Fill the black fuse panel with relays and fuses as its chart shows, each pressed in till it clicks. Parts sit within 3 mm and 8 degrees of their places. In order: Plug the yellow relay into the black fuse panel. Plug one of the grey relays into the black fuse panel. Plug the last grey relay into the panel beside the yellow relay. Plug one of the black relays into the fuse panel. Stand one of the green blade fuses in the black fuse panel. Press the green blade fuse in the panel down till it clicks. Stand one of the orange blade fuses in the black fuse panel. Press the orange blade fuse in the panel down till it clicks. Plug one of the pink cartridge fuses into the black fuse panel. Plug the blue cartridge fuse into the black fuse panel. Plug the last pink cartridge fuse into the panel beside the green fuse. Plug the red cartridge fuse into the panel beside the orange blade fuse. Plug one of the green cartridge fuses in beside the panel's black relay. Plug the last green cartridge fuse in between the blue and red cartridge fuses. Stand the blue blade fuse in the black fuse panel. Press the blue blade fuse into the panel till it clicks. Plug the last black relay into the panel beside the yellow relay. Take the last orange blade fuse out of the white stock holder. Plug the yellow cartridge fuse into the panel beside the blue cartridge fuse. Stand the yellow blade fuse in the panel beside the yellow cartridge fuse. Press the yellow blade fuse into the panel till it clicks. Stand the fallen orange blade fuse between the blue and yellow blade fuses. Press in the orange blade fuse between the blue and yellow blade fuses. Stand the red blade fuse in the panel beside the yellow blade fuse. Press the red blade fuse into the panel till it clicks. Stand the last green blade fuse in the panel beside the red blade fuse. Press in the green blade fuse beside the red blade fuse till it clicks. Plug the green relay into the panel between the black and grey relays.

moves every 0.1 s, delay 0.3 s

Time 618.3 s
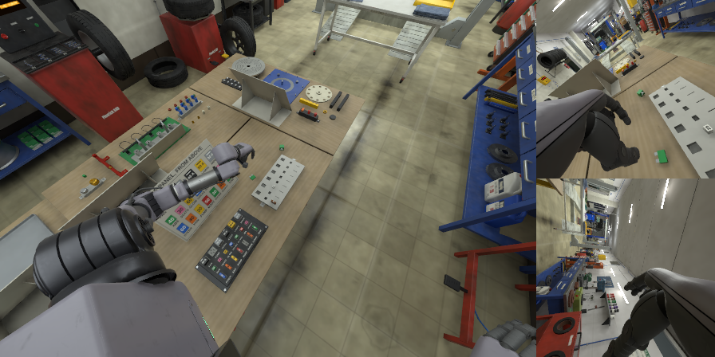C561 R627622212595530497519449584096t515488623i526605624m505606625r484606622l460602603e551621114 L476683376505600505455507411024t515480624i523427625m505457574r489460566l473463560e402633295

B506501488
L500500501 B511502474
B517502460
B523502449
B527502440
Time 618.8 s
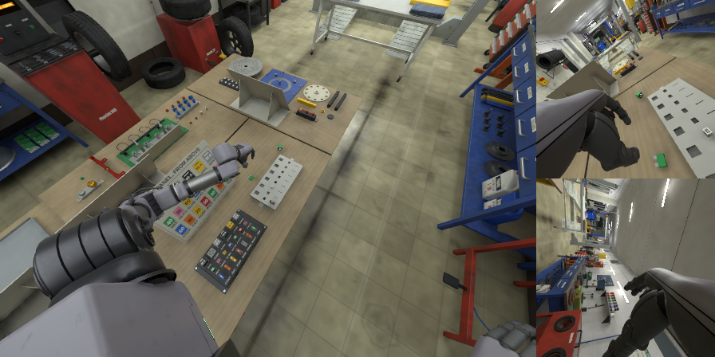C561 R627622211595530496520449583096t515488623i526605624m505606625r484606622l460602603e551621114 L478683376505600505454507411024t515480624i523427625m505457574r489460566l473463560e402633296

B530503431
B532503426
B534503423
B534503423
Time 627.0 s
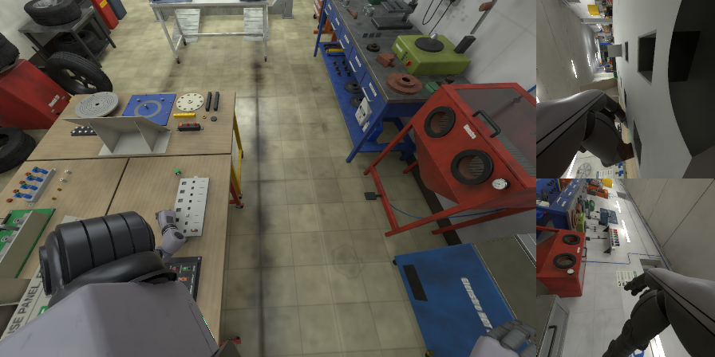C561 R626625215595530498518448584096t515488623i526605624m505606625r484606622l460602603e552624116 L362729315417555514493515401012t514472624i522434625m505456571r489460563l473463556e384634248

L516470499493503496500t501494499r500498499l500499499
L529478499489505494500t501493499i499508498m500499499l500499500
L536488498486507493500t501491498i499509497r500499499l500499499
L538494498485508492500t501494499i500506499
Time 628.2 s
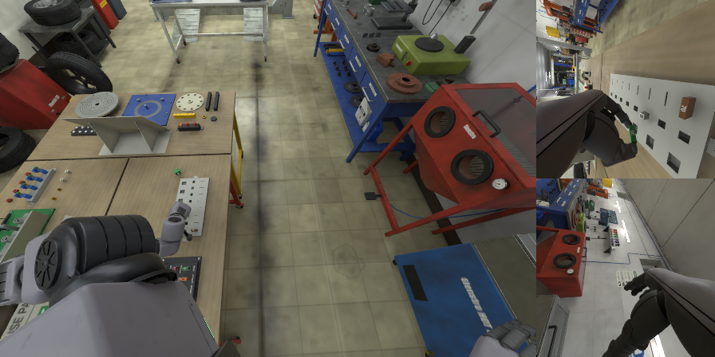C561 R626625215595530498518448584096t515488623i526605624m505606625r484606622l460602603e552624116 L393712313437578503469478407014t514473624i522434626m505456566r488458559l472461553e368616250

L530499493487509489500t503488497i499512497
L531498493487509488500r500500499
L530497494487509488500
L529497494487509488500
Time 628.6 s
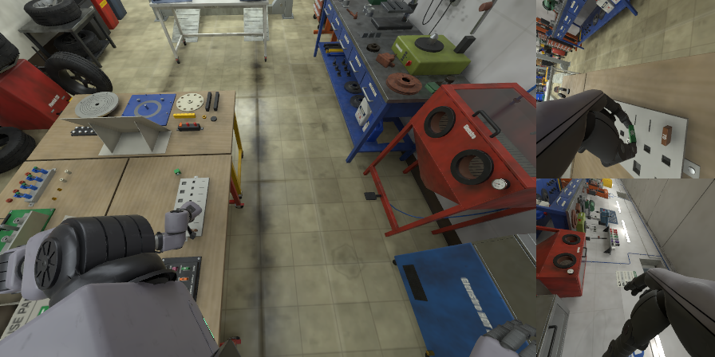C561 R626625215595530498518448584096t515488623i526605624m505606625r484606622l460602603e552624116 L407712311449586494454467418013t514473624i522434626m505455564r488457557l472460552e366614255

L529496493488509488500
L529496493488509487500
L529495493488509487500
L528494494488509487500
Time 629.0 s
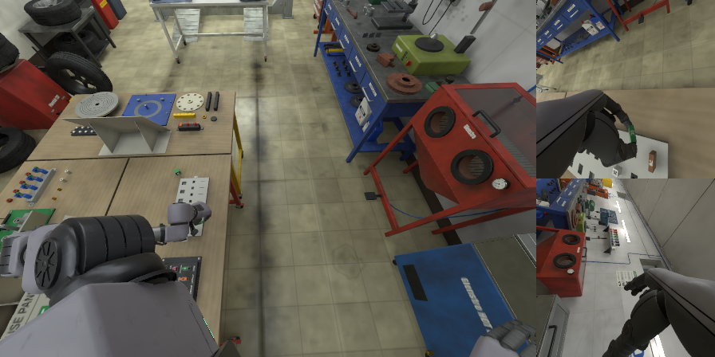C561 R626625215595530498518448584096t515488623i526605624m505606625r484606622l460602603e552624116 L421711307463591484437462432013t514473624i522434626m505455563r488457556l472460551e365612263

L528493492488509487500
L528493492488509487500
L526492492489508487500
L527491492489508486500
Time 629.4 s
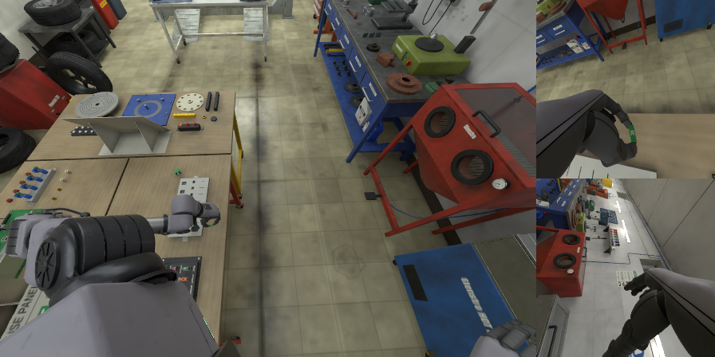C561 R626625215595530498518448584096t515488623i526605624m505606625r484606622l460602603e552624116 L432710304475593474424464445013t514473624i522434626m505455563r488457556l472460551e366610273

L527490492488508485500
L526489492489508485500
L524488493490507486500
L520489493491506488500
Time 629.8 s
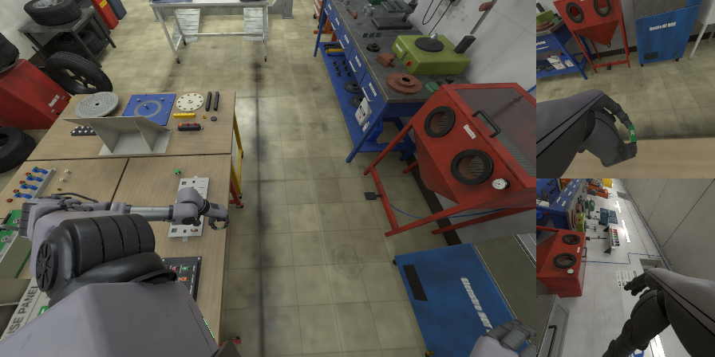C561 R626625215595530498518448584096t515488623i526605624m505606625r484606622l460602603e552624116 L445706300490591460411474463013t514473624i522434626m505455563r488457556l472460551e368609282

L515492495493504491500
L507496498
Lt502490498i499510497l500500499
Lt502494499i500507498
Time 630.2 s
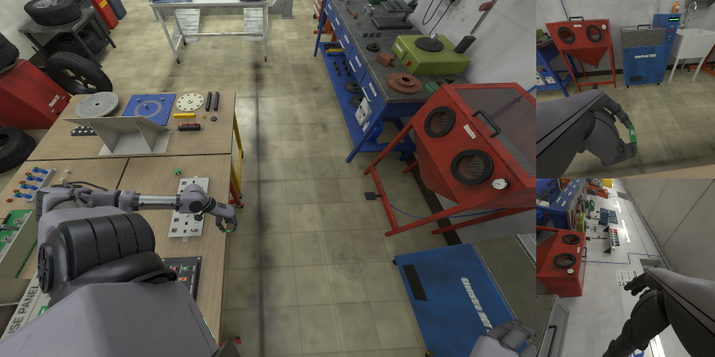C561 R626625215595530498518448584096t515488623i526605624m505606625r484606622l460602603e552624116 L456701296503585448404489476013t514473624i522434626m505455563r488457556l472460551e371609290

Lt502495499i500506498m500500501r500501501l500501501
Lt502491498i499509497m500500502r500501502
Lt502488497i499512497m500500501r500500501l500500501
Lt502487497i499512497m500500499r500499499
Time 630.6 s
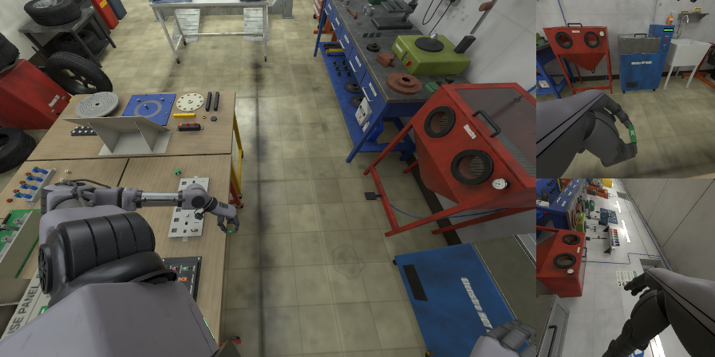C561 R626625215595530498518448584096t515488623i526605624m505606625r484606622l460602603e552624116 L458700295505583445403492478013t514473624i522434626m505455563r488457556l472460551e372610291

Ll500499499
hold
hold
hold
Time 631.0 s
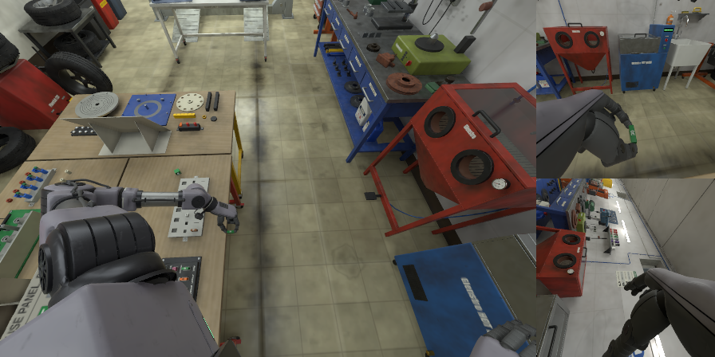C561 R626625215595530498518448584096t515488623i526605624m505606625r484606622l460602603e552624116 L458700295505583445403492478013t514473624i522435626m505455564r488457557l472460552e372610291

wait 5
B497499500
B489498500
B477496500
B464494499
B454492499
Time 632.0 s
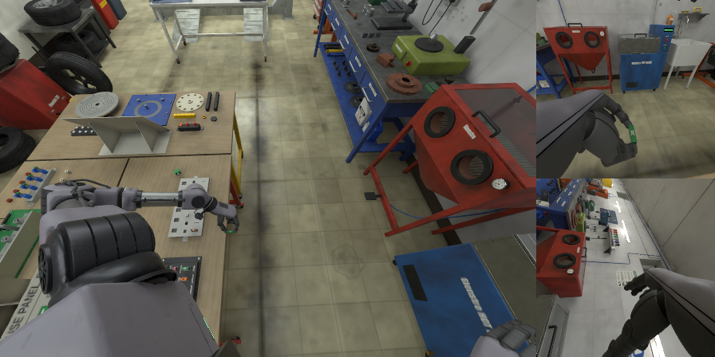C561 R626625215595530498518448584096t515488623i526605624m505606625r484606622l460602603e552624116 L458700295505583445403492478013t514473624i522435626m505456563r488457556l472460551e372610291

B445491499
B438490499
L499500499 B435489498
B434488498
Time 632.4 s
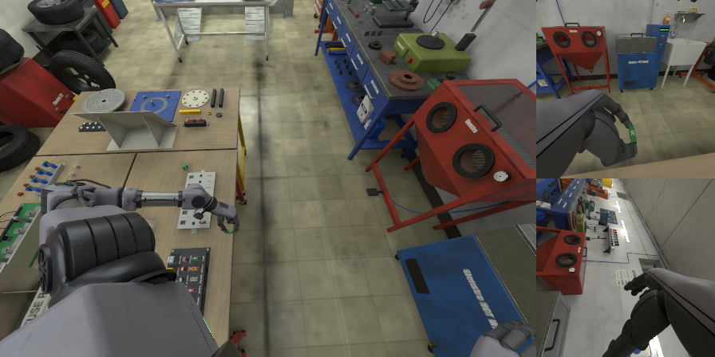C561 R626622218595530498518448584096t515488623i526605624m505606625r484606622l460602603e554622121 L458697297506583445403492477013t514473624i522435626m505456563r488457556l472460551e373607295

B436489499
B439490499
B445491499
B452492499
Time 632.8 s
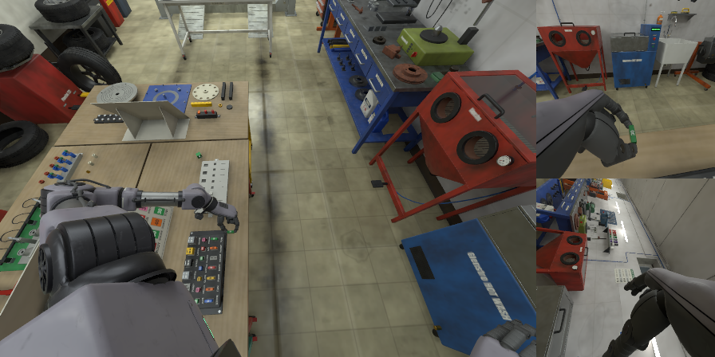C561 R624624210595530497519449584096t515488623i526605624m505606625r484606622l460602603e551623114 L456699291505583445403492478013t514473624i522435626m505456563r488457556l472460551e372609290

B461493499
B474495499
B486498500
hold
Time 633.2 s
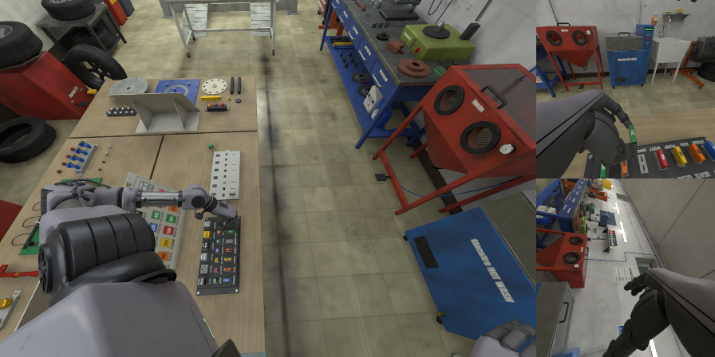C561 R628627214595530497519449584096t515488623i526605624m505606625r484606622l460602603e554625118 L460701295505583445403491478013t514473624i522435626m505456563r488457556l472460551e375611294

hold
hold
hold
hold
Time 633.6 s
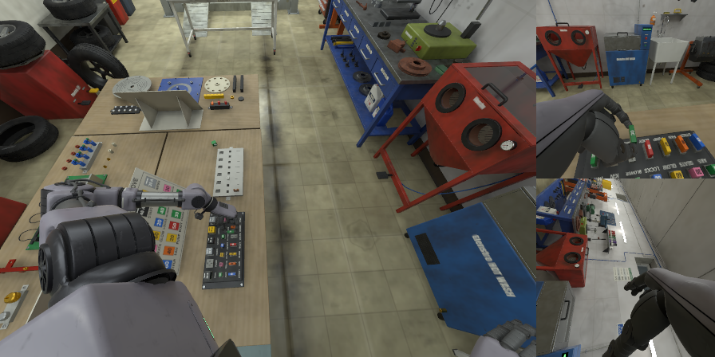C561 R625622216595530497519449584096t515488623i526605624m505606625r484606622l460602603e550621118 L458697298505583445403492479013t514473624i522435626m505456563r488457556l472460551e372607295

hold
L499509499500499501500
L498518498501499501500
L499523497501499501500
L499521499
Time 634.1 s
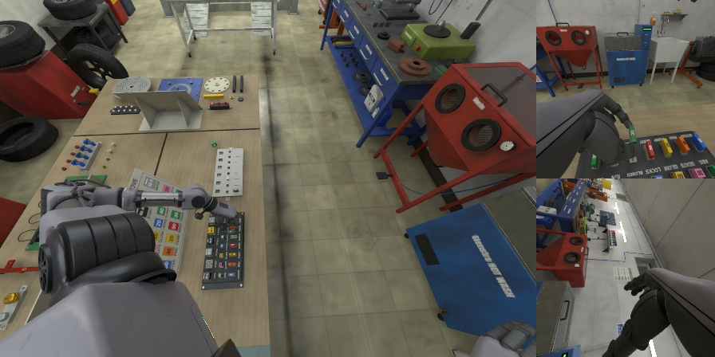C561 R626622216595530497519448584096t515488623i526605624m505606625r484606622l460602603e550621118 L458697298505583445403492479013t514473624i522435626m505456563r488457556l472460551e372607295

L500517500500500501500t502486497i499513496m500499499
L500513500t502488497i499512496
L500511500
L500508500
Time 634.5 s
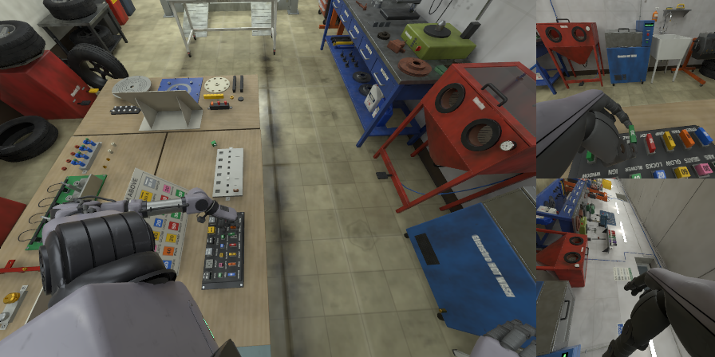C561 R626622216595530497519449584096t515488623i526605624m505606625r484606622l460602603e550621118 L458705297505584446403491477013t514473624i522435626m505456563r488457556l472460551e374617286

L500504500
hold
hold
L500500500
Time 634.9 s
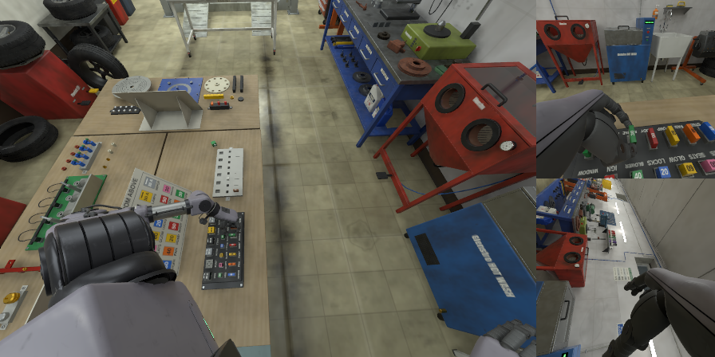C561 R626622216595530497519448584096t515488623i526605624m505606625r484606622l460602603e550621118 L458710297504584446403490478013t514473624i522435626m505455562r488457556l472460551e377622282

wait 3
L500501500501500500500
L500502500
L500503500
L500505500
L500506500
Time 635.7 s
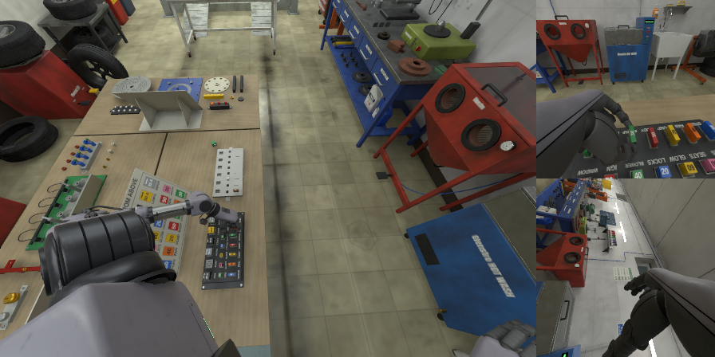C561 R626622216595530497519448584096t515488623i526605624m505606625r484606622l460602603e550621118 L458710297504584446403490478013t514473624i522435626m505455562r488457556l472460551e377622281

L500506499
L500504499500499500500
L499503499t503486496i499513496
Lt503483495i499515495
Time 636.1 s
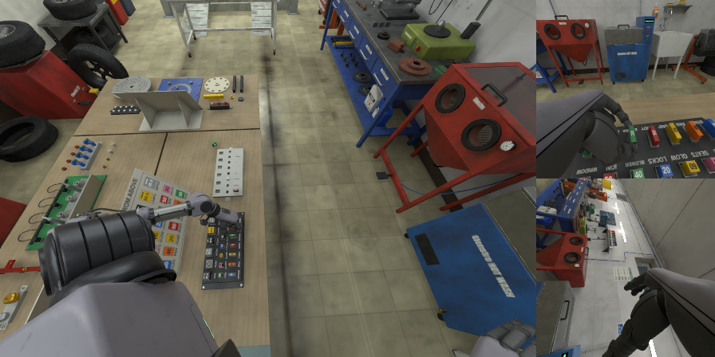C561 R626622216595530497519449584096t515488623i526605624m505606625r484606622l460602603e550621118 L458712297504584446403490478013t514473624i522435626m505455562r488457556l472460551e378624280

L499502499t503481495i498518494
Lt503479494i498520493
Lt504477492i498523491
Lt505473490i498526489
